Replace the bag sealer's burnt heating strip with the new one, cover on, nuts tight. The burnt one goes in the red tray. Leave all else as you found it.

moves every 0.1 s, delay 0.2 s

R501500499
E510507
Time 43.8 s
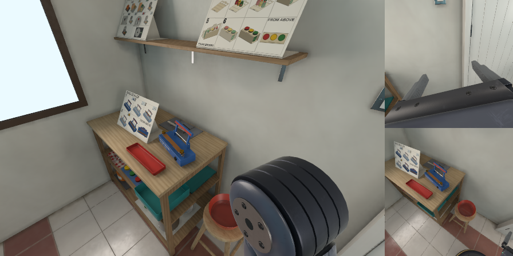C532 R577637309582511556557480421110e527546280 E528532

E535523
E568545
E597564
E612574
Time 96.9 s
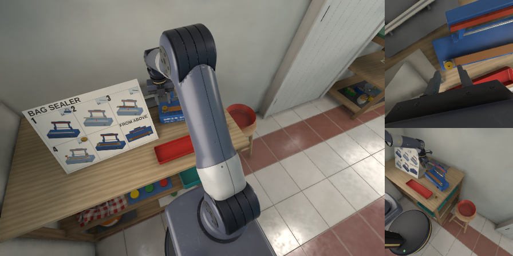C554 R466650395500600500598500520042e498548330 E478554

R501501499500528500500
R500501499500536500500
R500501499500542500500
R501502499500547501500
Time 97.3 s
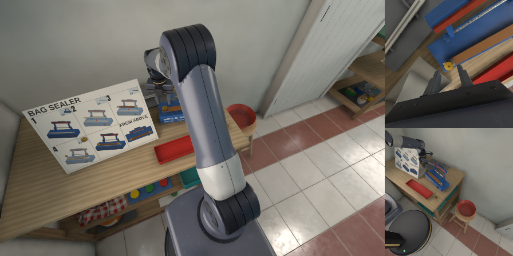C554 R467650395500600500599500487042e498548330 E478554

R501502499501550501500
R501502500500551500500
R501501500500552500500
R501502500500551500500
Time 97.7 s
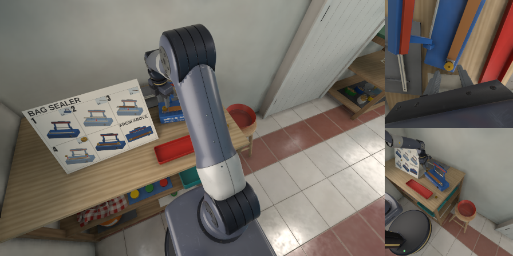C554 R466651395500600500566500425042e498548330 E478554

R501502499500550500500
R501503499500551500500
R501503499500551501500
R501503499500551501500
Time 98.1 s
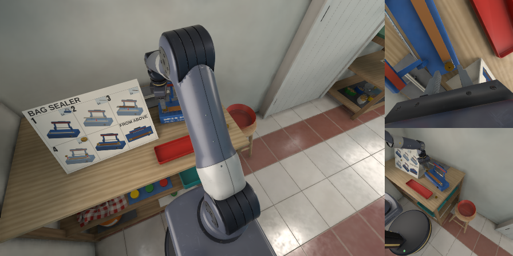C554 R467653395500600500494500400042e498549331 E478554

R501503499500551500500
R500503499500551500500
R500504499500549501500
R501505499500548501500
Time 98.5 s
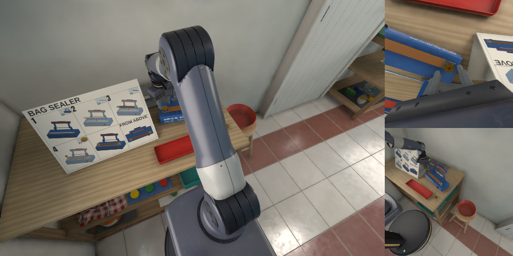C554 R467654395500600500426500433042e497549331 E478554

R501506500500543500500
R501507500500536500500
R501510499500522500500
R501512499500510500500
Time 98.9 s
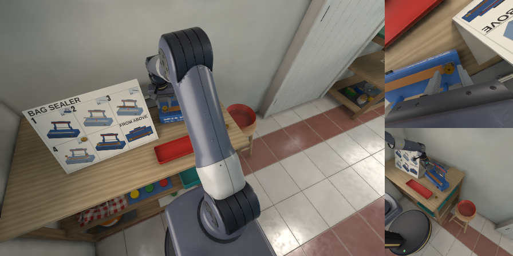C554 R466657395500600500400500494042e497550332 E478554

R501508499500504500500
R501502499
hold
hold
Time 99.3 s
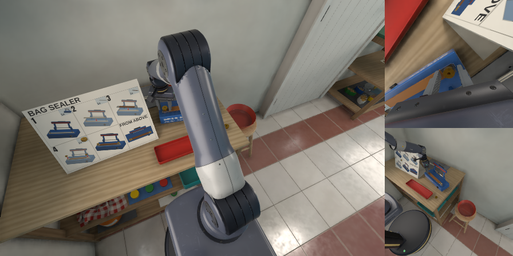C554 R467661395500600499401500510042e496552334 E478554

R501499500500500500460
R501499500500500500460
R501500499501500500460
R500500499501500500467
R501499499
hold
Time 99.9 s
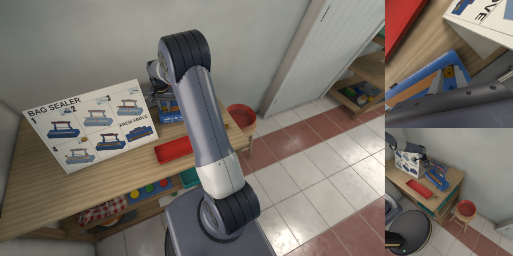C554 R467661395500600500401500510026e496552334 E478554

R501499499500488500500
R501499499500467500500
R501499499499453500500
R501499499500449500500
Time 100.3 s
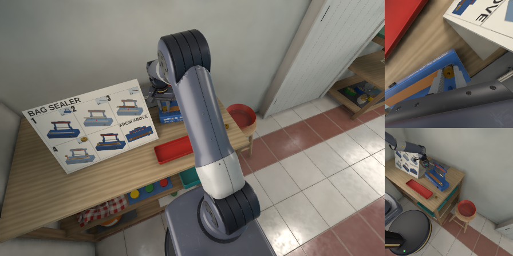C554 R467661395500600500400500503025e496552333 E478554

R501499499500450500500
R501499499500450499500
R502499499500448499500
R502499499500448499500
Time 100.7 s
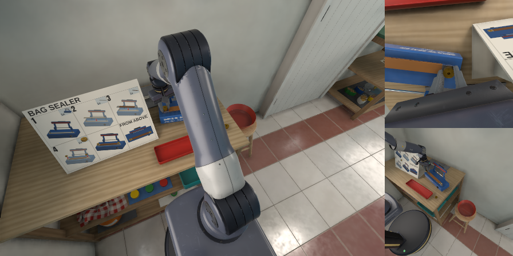C554 R466661395500600500424500436025e496552334 E478554

R502499499500450499500
R502499499500449499500
R502499500500449499500
R502499500501448499500
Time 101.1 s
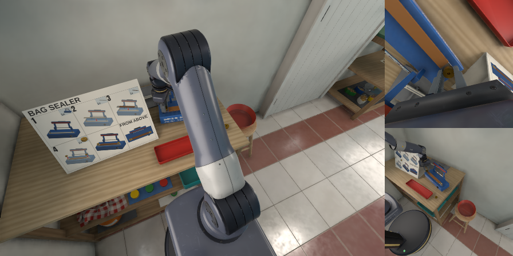C554 R466661395500600500491500400025e496552334 E478554

R502499500501449500500
R502499500500450500500
R502499500500448500500
R501499500501448500500
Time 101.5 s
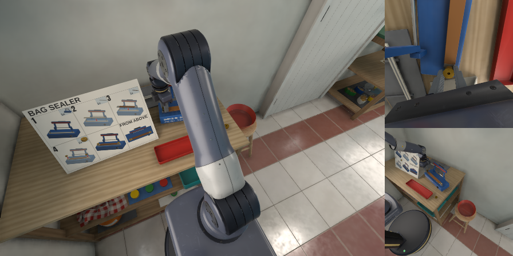C554 R466661395500600499570500428025e496552334 E478554

R501499500501449500500
R501499500501448500500
R501499501501460500500
R501499501501481500500
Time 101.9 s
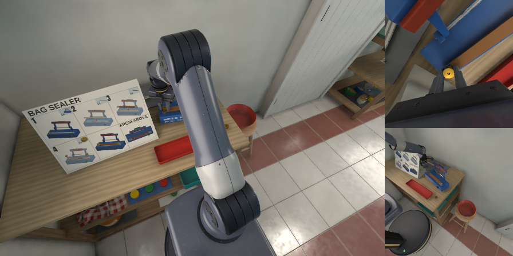C554 R467661395500600499599500489025e496552334 E478554

hold
hold
R501499500501500500515
R501499500501500500510
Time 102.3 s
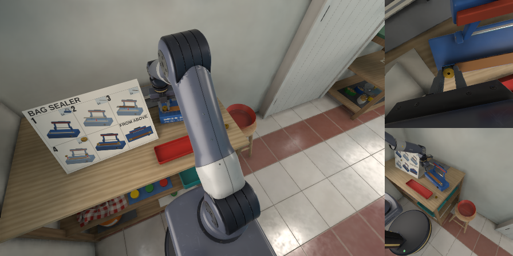C554 R467661395500600499597500525025e496552334 E478554

hold
hold
R500499500500504500500
R500499500500523500500
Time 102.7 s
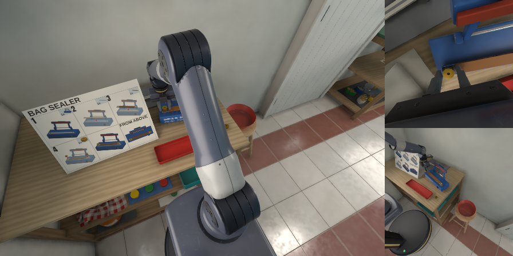C554 R467661395500600500597500525035e496552333 E478554

R501500499500543500500
R501500499500552500500
R501499499500554501500
R501499499500554501500
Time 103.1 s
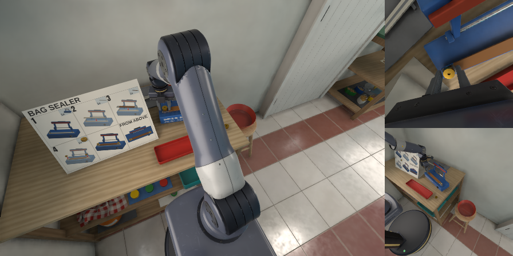C554 R467661395500600500598500482035e496552334 E478554

R501499499500554500500
R501499500500553500500
R501499500500554500500
R501499499500554500500
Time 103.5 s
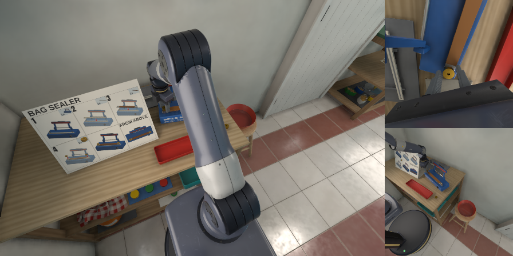C554 R467661395500600500563500422035e496552334 E478554

R500500499500555501500
R500499499500554501500
R501499499500553500500
R501499500500553500500
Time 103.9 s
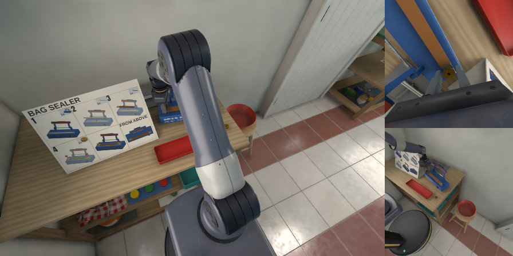C554 R467661395500600500486500401035e496552334 E478554

R501500500500554500500
R501499499500553501500
R501499499500553501500
R501499499500554500500
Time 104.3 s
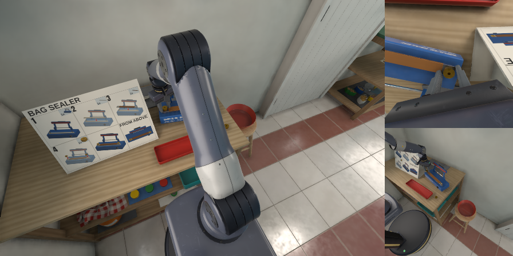C554 R467661395500600500418500442035e496552334 E478554

R501499499500550500500
R500499499500531500500
R501499499500511500500
hold
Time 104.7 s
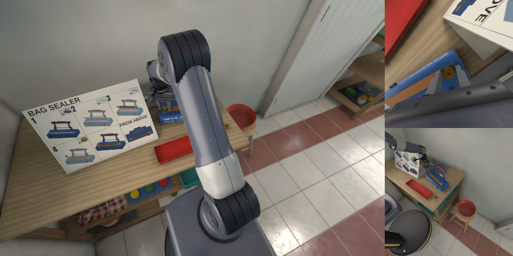C554 R467661395500600500403500523035e496552334 E478554

hold
R501500500500499501465
hold
R501499499500500500500
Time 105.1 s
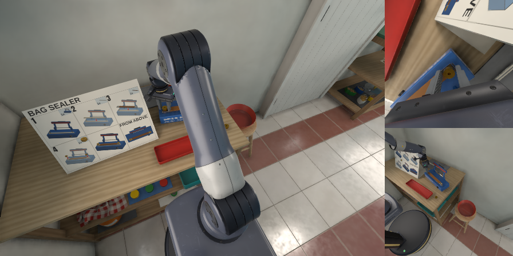C554 R467661395500600500404501527035e496552334 E478554

R501499499
R501499499500497500500
R501499499500478500500
R501499499500457499500
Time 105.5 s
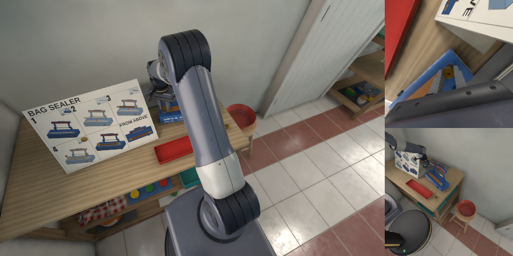C554 R467661395500600500404500527026e496552334 E478554

R501499499501448499500
R501499499501447499500
R501499499500445499500
R501499499500446499500
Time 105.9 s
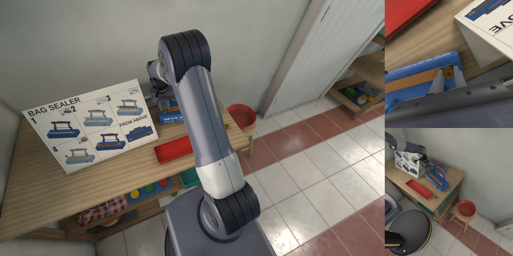C554 R467661395500600500403500475025e496552334 E478554

R502499499500446499500
R502499499500446499500
R502499499500446499500
R502499499500447499500
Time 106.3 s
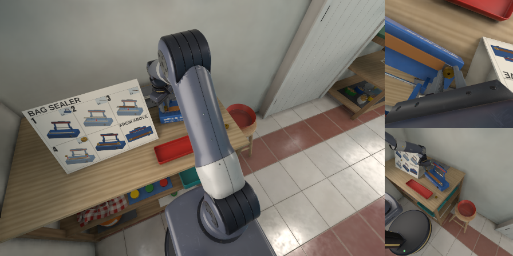C554 R466661395500600500452500412025e496552334 E478554

R502499499501446500500
R502499499501446500500
R502499500501446499500
R502499500501446499500
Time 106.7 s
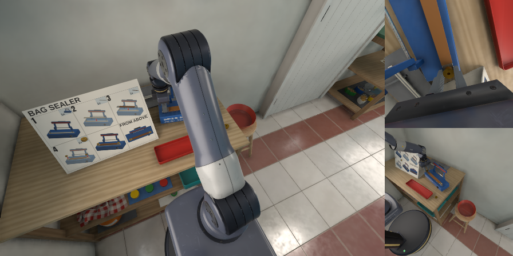C554 R467661395500600499531500405025e496552334 E478554

R501499500500446499500
R501499500500446500500
R501499500500446500500
R501499500501450500500
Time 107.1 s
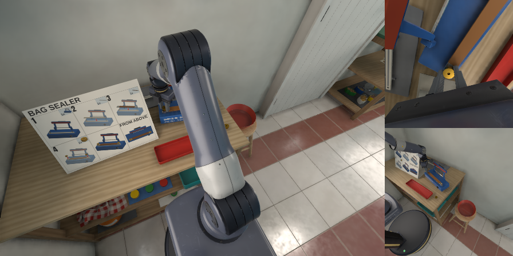C554 R467661395500600499591500458025e496552334 E478554

R501499500501469500500
hold
hold
hold
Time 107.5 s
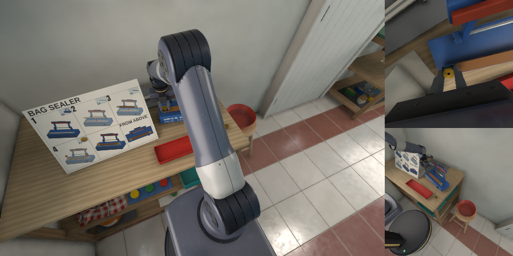C554 R467661395500600500597500524025e496552334 E478554

R501499500500500500514
R501499500500500500510
hold
hold
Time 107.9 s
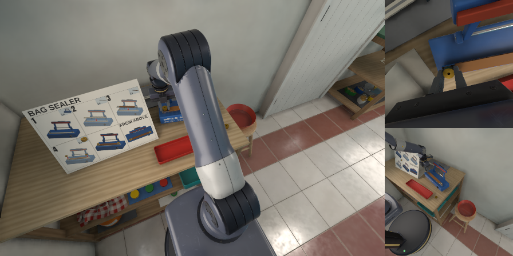C554 R467661395500600499597500525034e496552334 E478554

R501499499500512500500
R501499499500534500500
R501499499500549500500
R501499499500553500500
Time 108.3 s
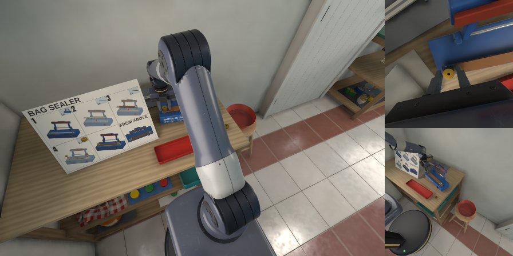C554 R467661395500600499598500518035e496552334 E478554

R500499499500554500500
R500499500500553500500
R501499500500553500500
R501500499501554500500
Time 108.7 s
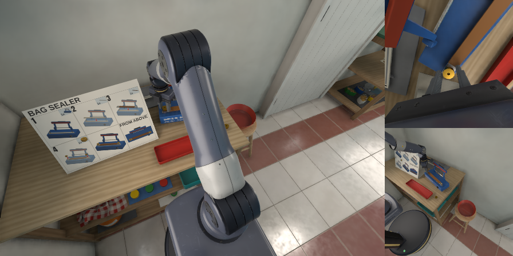C554 R467661395500600499583500444035e496552334 E478554

R501500499501553500500
R501499499500553501500
R501499500500554501500
R501499499500554500500
